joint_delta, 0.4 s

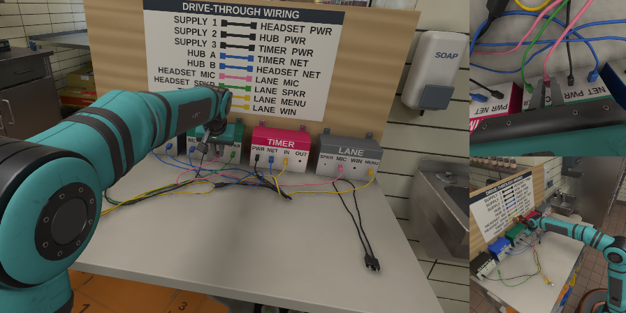R joints 23 12 88 4 51 -9, 827 -303 62, 47 -13 -87, 26 96 0, 12. Base. Camera -28 -227 490, 88 -14 -46, -12 -99 6

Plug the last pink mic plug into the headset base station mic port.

R498505498497498506488 B500500500
